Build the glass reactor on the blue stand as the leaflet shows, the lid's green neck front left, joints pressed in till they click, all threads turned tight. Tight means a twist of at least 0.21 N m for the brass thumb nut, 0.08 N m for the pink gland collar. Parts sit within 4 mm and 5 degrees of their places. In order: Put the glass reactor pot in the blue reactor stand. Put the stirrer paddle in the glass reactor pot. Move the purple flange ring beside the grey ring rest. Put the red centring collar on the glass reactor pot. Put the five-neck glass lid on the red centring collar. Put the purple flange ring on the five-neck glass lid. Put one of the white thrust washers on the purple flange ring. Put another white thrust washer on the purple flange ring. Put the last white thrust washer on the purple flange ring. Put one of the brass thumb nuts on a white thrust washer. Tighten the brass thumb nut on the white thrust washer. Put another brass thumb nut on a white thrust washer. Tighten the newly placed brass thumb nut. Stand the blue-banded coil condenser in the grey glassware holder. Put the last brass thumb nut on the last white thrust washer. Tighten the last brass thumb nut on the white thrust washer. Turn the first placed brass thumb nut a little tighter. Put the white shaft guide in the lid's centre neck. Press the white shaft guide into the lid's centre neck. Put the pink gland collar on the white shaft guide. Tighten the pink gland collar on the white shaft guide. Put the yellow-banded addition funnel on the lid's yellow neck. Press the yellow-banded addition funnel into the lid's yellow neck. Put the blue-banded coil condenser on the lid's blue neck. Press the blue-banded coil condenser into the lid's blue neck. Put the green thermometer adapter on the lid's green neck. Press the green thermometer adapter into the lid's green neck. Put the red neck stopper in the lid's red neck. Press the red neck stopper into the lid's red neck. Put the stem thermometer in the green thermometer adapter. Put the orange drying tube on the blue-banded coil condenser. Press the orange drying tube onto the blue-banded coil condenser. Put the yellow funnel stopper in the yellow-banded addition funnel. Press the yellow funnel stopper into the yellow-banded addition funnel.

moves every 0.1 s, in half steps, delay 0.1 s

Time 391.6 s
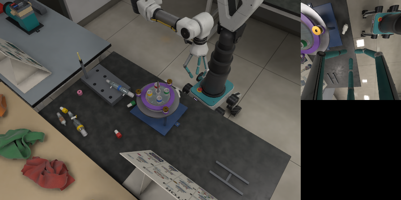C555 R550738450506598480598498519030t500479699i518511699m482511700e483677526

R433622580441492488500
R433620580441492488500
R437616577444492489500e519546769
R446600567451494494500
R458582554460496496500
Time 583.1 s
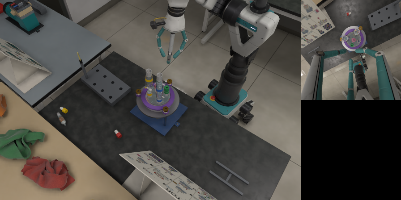C555 R513678425492599493513508599036t500476699i521512700m479512699e508636515

B536466501
B541462501
B541462500
B537466500
B529474500
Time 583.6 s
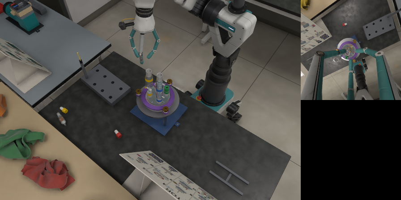C555 R482679427493599493514508599036t500476699i521512700m479512699e480636516

B519484500
B508494500
hold
hold
hold
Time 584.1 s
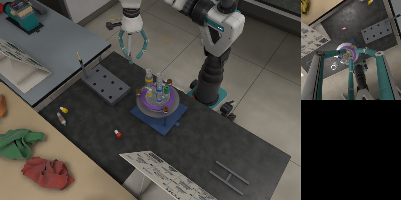C555 R478678426492599493513508599036t500476699i521512700m479512699e475635513

hold
hold
hold
hold
hold
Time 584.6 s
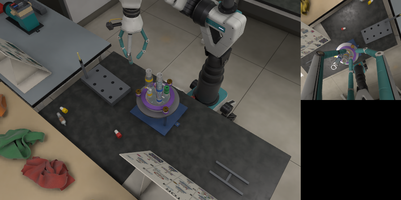C555 R477678426493599493514508599036t500476699i521512700m479512699e474636515

hold
R501510494500504500500t500502500i497499500m502499500
R499524488502508501500t500503499i495498498m504498499
R491554473504514501500t500509498i487493496m512493497
R486582458507520502500t500501500i498499500m501499500
R480610445507528502500t500506499i492495498m508495498
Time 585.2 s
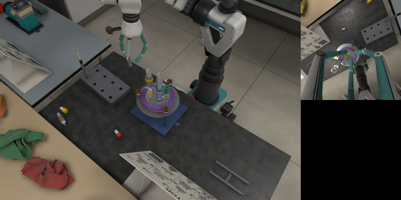C555 R475685423492600495520506598019t500483698i512507697m487508697e473638512

R478630435509534504500t500496501i506504502m495503502
R474644428509538504500t500497501
R474650426510540506500i507504502e506558414
R471656425510542506500
R471656425508542508500
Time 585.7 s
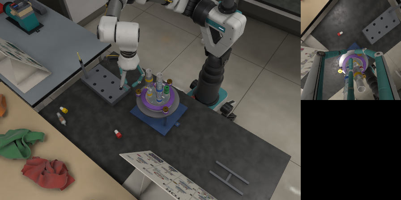C555 R469713410490599505544500590029t500479699i518511699m482511699e474648496

R471658423508542508500
R471658423509542510500
R471660423507540513500
R471656425507540513500
R475644432507536513500
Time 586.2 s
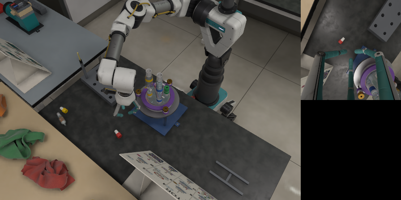C555 R463745395487598515567498574029t500479699i518511699m482511699e481667474

R477628440505532511500
R483602457502524510500
R489576472502516508500
R493554489
R496540499
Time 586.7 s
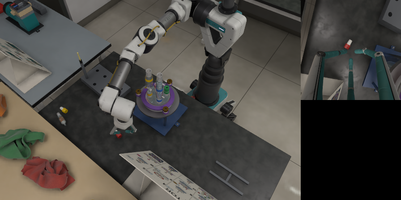C555 R459765387485597521579499562029t500479699i518511699m482511699e493686459

R499526502499502502500
hold
hold
hold
R503498503
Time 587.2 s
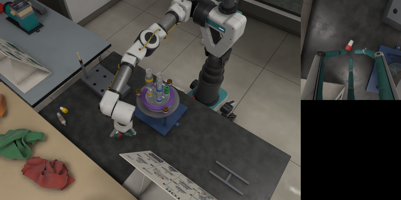C555 R458769387484597520579500561029t500479699i518511699m482511699e493687459

hold
hold
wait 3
R503498503
R503498505
hold
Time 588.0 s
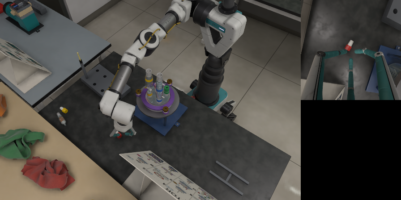C555 R458769388484597520579500561029t500479699i518511699m482511699e492687459

R503496505
hold
hold
hold
Rt500491500i494496500m507496500
Ri495497501m506497501
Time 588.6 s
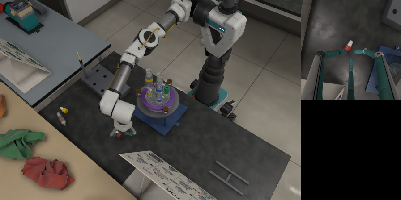C555 R458769388484597520579500561030t500478699i518511699m482511699e491687460

Rt500491500i494497501m506497501
Rt500490500i493496500m506496500
Rt500490500
hold
hold
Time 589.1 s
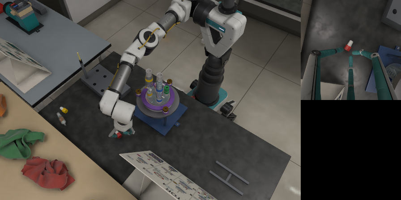C555 R458769388484597520579500561025t500461699i508505700m492504700e491687460

hold
hold
R499512504
R496526509500502500500
R493540512
R493544512
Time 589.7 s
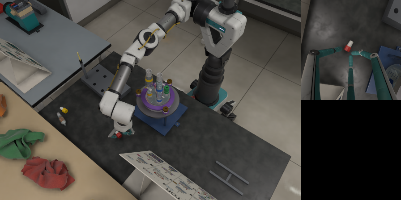C555 R457772389485597521579500561025t500460699i507504699m492504700e491689460

R495540512
R499532511
R499520506
hold
hold
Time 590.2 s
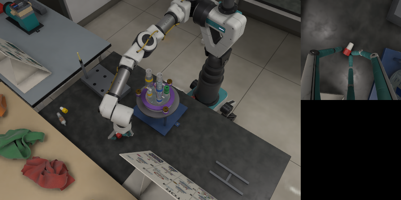C555 R456779390485597521580500560025t500460699i507504699m492504700e490692461

hold
hold
Rt500507501
hold
Rt500507501
Rt500508500
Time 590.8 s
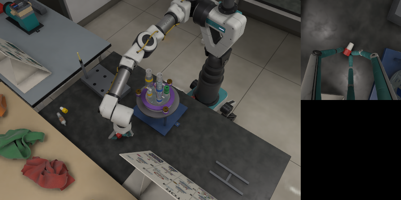C555 R456779390485597521580500560021t500467700i507504699m492504700e490692461

Rt500509500
Rt500509500
Rt500509499
Rt500509499i500498500m501497499
Ri501496499m501495498
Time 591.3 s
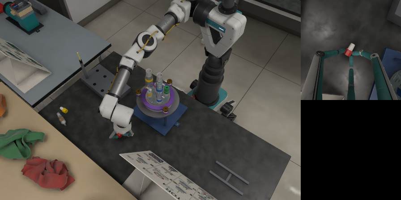C555 R456779390485597521580500561018t500473701i507507700m492507700e490692461

Ri501494499m501493498
Ri500492498m501491497
Ri500490499m501489498
hold
hold
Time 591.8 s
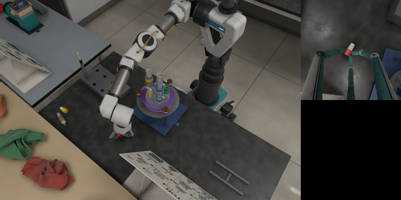C555 R456779390485597521580500560018t500471702i508503700m492503699e490692461

R504490501
R504478501
R506460499
R508448498
R506446501
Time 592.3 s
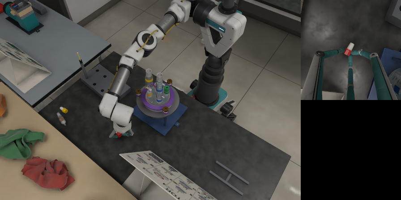C555 R456774390485597520580500560018t500471702i508503700m493503699e490689461

R504452509498500499500
R496454532492500492500
R490454558484500485500
R483452582478500479500
R485450596473500476500e386448656
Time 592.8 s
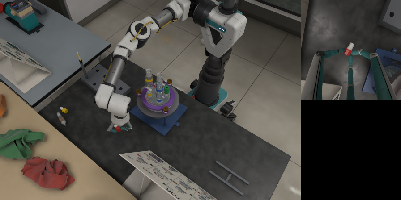C555 R455766396490598514580499561018t500471702i508503700m493503699e478680474

R488456585476498477500
R493464565481498482500
R499480537
R502490518
hold
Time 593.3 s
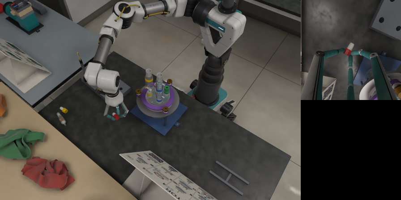C555 R454760407501600502579498562018t500471702i508503700m493503699e465674494

hold
hold
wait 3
R501498498
hold
hold
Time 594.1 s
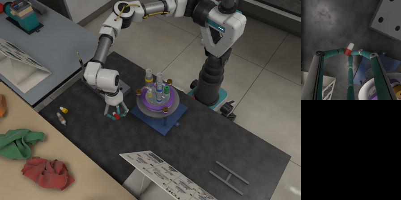C555 R454760407501600502579498562018t500471702i508503700m493503699e465675494

hold
hold
R499492513495500497500
R497484530490500494500
R489472563482500486500
R486460592474500478500
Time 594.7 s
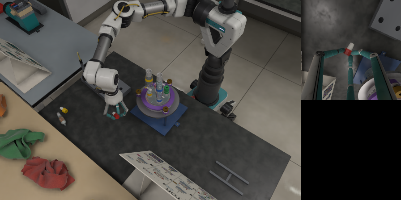C555 R453759409503600499579498562018t500471702i508503700m493503699e462674500

R486446625463498466500
R494432642451498459500
R517424642443496452500
R542420628440496449500
R576420599440496447500e519566703
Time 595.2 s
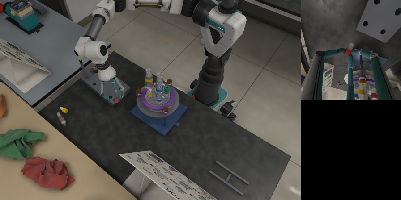C555 R454748432527592471577497564018t500471702i508503700m493503699e454681544

R604420569440496447500
R629424538440496451500
R644430516443498452500
R652436500446498456500
R650440492450498457500
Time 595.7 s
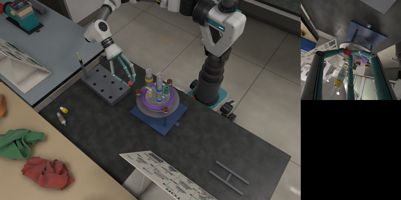C555 R477731440554560441575499566018t500471702i508503700m493503699e460693572

R637448489455500462500
R615458490463500468500
R585474493471500476500
R555488497482500484500
R530504497
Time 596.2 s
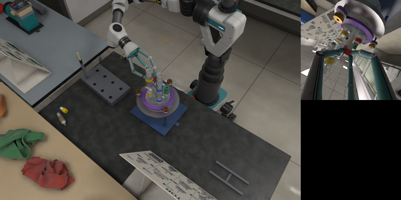C555 R501721438564530429574500567018t500471702i508503700m493503699e464700579

R516516498
R508516498
hold
R504502499498500500500
hold
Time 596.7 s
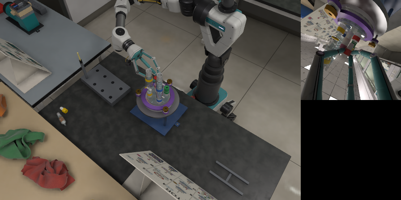C555 R504723438565526428574499567018t500471702i508503700m493503699e464702579

hold
hold
hold
R504498501503500505500
R507500502506500509500
R507500504509500512500
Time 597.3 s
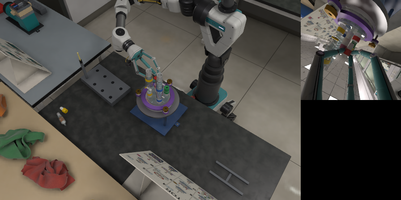C555 R504723438564527428574500567018t500471702i508503700m493503699e464701579

R507500504510500514500
hold
hold
hold
hold
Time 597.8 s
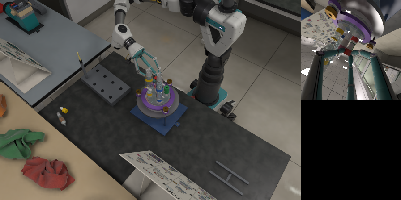C555 R504724438562534430574502567018t500471702i508503700m493503699e464699579

hold
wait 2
R506502499e500498500
R506508499e500500502
R506514499e501502504
R504520499e501506504
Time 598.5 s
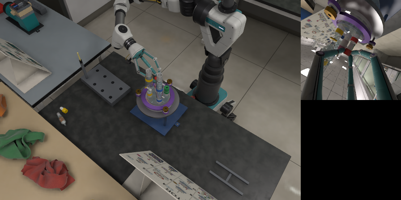C555 R505725438562534430574502567018t500471702i508503700m493503699e463699579

R504522499498500500500e503510503
R504526501e503508503
R504524501
R502522501
R502512500
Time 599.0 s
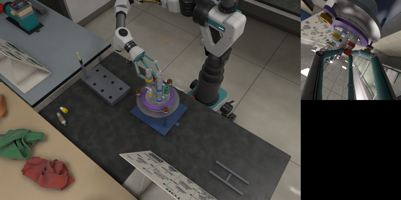C555 R505730438563534430574503567018t500470702i508502700m493503699e464700579

hold
hold
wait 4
Rt500492500i506504500m494504500
Ri505503499m495503499
Rt500492500
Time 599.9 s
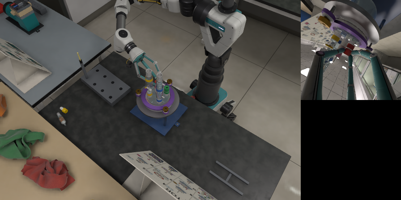C555 R505731438562534430574503567023t500467702i510503699m491504699e464701579

Rt500493499i502502500m498502500
Rt500498498i499501500m500501501
Rt500502498
Rt500504499i498500501m501500501
hold
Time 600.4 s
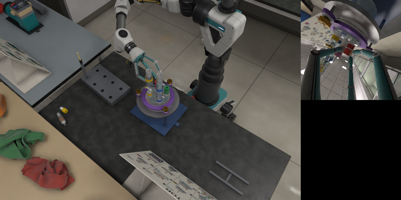C555 R505731438562534430574503567031t500462700i512506699m488506699e464701579

hold
Rt500501500
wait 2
R497494505t500506500i508506500m492505500
R489486513t500512500
R479476522t500512500
R472468530
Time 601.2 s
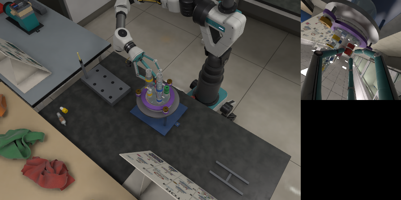C555 R503730440562534430574503567034t500474700i519511700m481511700e464700580

R474468527500498508500t500505499
R480470519499494521500t500501499
R489474507495486538500
R498476499493478555500t500499500
R508478490493468572500
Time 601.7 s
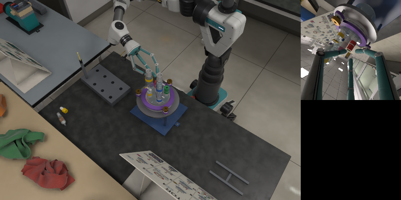C555 R499725443560542432569516571032t500478699i519512700m480511700e465696582

R511480485494462584500
R514480480495454588500
R513482478497448589500e466440414
R515482478501442586500
R517482477505438585500
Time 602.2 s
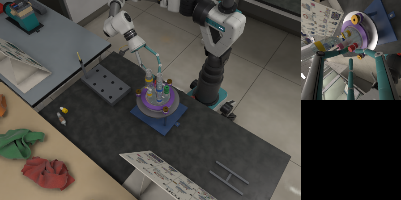C555 R500724441546571447525547585033t500477699i519512700m480511700e458687567

R517482477508434581500
R517482477511430578500
R517482477516426572500
R519484477519424569500e505418369
R519486477524426562500
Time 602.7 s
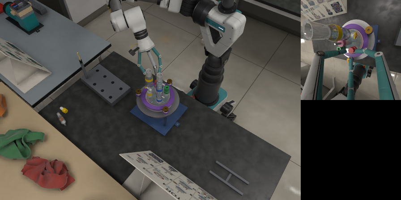C555 R501722438523593470459537583033t500477699i519512700m480511700e455672541

R518490479524430554500
R516496482523440542500
R513506486518452531500
R510524489513470519500
R506540492507484511500
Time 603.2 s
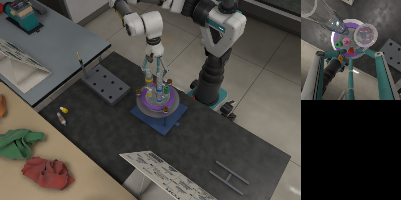C555 R502723436504599489423510563033t500477699i519512700m480511700e459663522

R505542495
R503536497
R503522497
hold
hold
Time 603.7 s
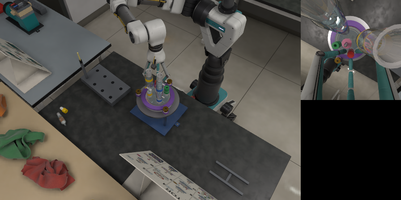C555 R502730435502599490421508561033t500477699i519512700m480511700e458665520

hold
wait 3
Rt500504500i495496499m504498500
hold
Rt500504500i495497500m504498500
Rt500504500i496498500m504498500
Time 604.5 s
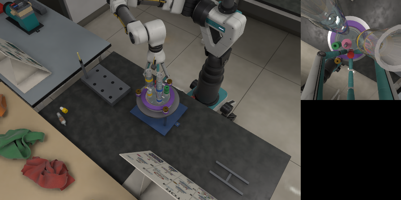C555 R503730435502599490421508561024t500481699i515508699m484509700e458665520

Rt500504500i496498500m504497500
Rt500504500i499500500m501500500
Rt500507498i489494496m511494496
Rt500516494i477487490m523487490
Rt500523490i468481484m532481484
hold
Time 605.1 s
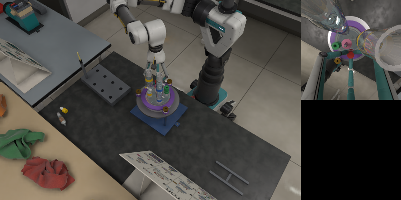C555 R502730435502599490421508561018t500485699i513507699m486509699e458665520

Ri470483485
R504498501
R504502501
R504506501
R504512501i469484485
R502518501
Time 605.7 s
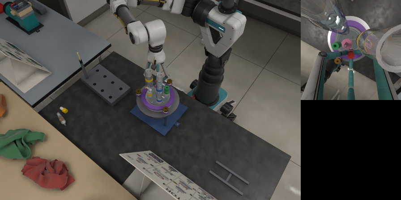C555 R503730435502599490421508561017t500486698i513507699m487509699e458665520

R502522501
R502526501t500521492i469486486m529481486
R502528501
Ri470484486m529482486
hold
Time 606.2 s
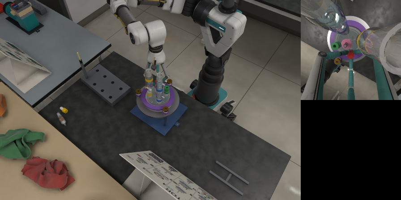C555 R503731435502599489421508561017t500485698i513506698m487508698e458666520

hold
R504510501
R504498501
R504494501
R504490501
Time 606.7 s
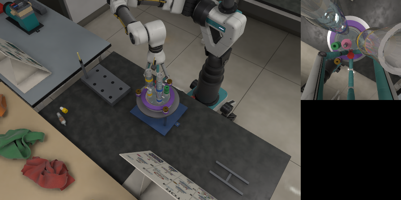C555 R502731435502599490421508561017t500485698i513506698m487508698e458666520

hold
hold
hold
hold
hold
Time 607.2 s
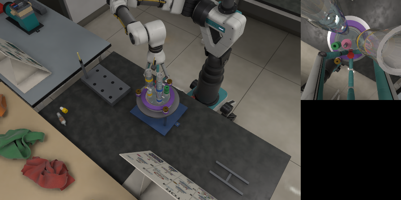C555 R502730435502599490421508561017t500485698i513506699m487508698e458666519

R504496501t500511496i484492494m515491494
R504498501t500501500i500500501m500500501e499498506
Rt500499500i501500500m499500500
Rt500498500i501500500m499501500
Ri501500499m499501499
Rt500498499i501501499m498501499
Rt500497500i502502499m497501500
